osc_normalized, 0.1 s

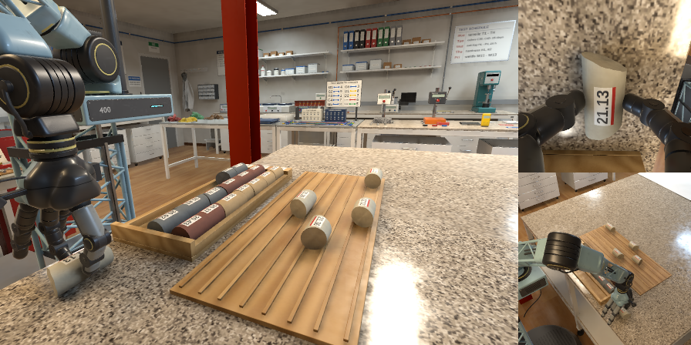R 466 -380 41, -2 0 -100, -100 1 2, 38, tips 0 -33 175, 30 109 169, 0 29 177, -30 109 169. Base. Camera 931 -636 301, -41 87 -27, 91 42 -3

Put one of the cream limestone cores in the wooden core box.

[0.000, 0.000, 0.000, 0.000, 0.000, 0.000, 0.69, 0.000, 0.000, 0.000, 0.000, -0.016, 0.007, 0.000, 0.000, 0.000, 0.000, -0.016, 0.010, 0.000, 0.000, 0.000]
